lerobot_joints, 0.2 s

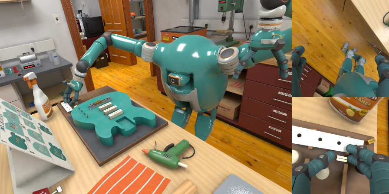R joints 111 111 -103 108 -110 47 -56, 527 -548 899, 52 -24 -82, -7 -97 24, 21, tips 0 -19 145, 12 19 147, -12 21 147. L joints 85 124 -23 119 -47 110 -23, 287 380 1134, 0 1 -100, 50 -87 0, 126, tips 0 75 145, 12 -74 147, -12 -74 147. Torso joints 404. Base. Camera 959 438 1397, -67 -57 -48, -60 79 -11
{"right_j1.pos": 110.7, "right_j2.pos": 110.7, "right_j3.pos": -103.4, "right_j4.pos": 107.5, "right_j5.pos": -110.3, "right_j6.pos": 46.9, "right_j7.pos": -56.0, "right_grip.pos": 17, "right_thumb_x.pos": 0.0, "right_thumb_y.pos": -18.9, "right_thumb_z.pos": 144.9, "right_index_x.pos": 11.5, "right_index_y.pos": 18.5, "right_index_z.pos": 146.6, "right_middle_x.pos": -11.5, "right_middle_y.pos": 20.5, "right_middle_z.pos": 146.9, "left_j1.pos": 84.6, "left_j2.pos": 124.0, "left_j3.pos": -23.3, "left_j4.pos": 118.6, "left_j5.pos": -47.1, "left_j6.pos": 110.4, "left_j7.pos": -23.2, "left_grip.pos": 100, "left_thumb_x.pos": 0.0, "left_thumb_y.pos": 75.1, "left_thumb_z.pos": 145.4, "left_index_x.pos": 11.5, "left_index_y.pos": -74.0, "left_index_z.pos": 146.6, "left_middle_x.pos": -11.5, "left_middle_y.pos": -74.0, "left_middle_z.pos": 146.6, "t1.pos": 404.2, "forward.pos": 0.0, "left.pos": 0.0, "turn_left.pos": 0.0}

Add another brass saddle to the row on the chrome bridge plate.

{"right_j1.pos": 110.1, "right_j2.pos": 111.2, "right_j3.pos": -103.7, "right_j4.pos": 108.7, "right_j5.pos": -113.5, "right_j6.pos": 45.5, "right_j7.pos": -53.4, "right_grip.pos": 21, "right_thumb_x.pos": 0.0, "right_thumb_y.pos": -24.9, "right_thumb_z.pos": 145.9, "right_index_x.pos": 11.5, "right_index_y.pos": 18.9, "right_index_z.pos": 146.8, "right_middle_x.pos": -11.5, "right_middle_y.pos": 19.4, "right_middle_z.pos": 146.9, "left_j1.pos": 84.5, "left_j2.pos": 123.9, "left_j3.pos": -23.1, "left_j4.pos": 118.5, "left_j5.pos": -47.1, "left_j6.pos": 110.4, "left_j7.pos": -23.1, "left_grip.pos": 100, "left_thumb_x.pos": 0.0, "left_thumb_y.pos": 75.1, "left_thumb_z.pos": 145.4, "left_index_x.pos": 11.5, "left_index_y.pos": -74.0, "left_index_z.pos": 146.6, "left_middle_x.pos": -11.5, "left_middle_y.pos": -74.0, "left_middle_z.pos": 146.6, "t1.pos": 404.0, "forward.pos": -0.1, "left.pos": 0.1, "turn_left.pos": 0.0}
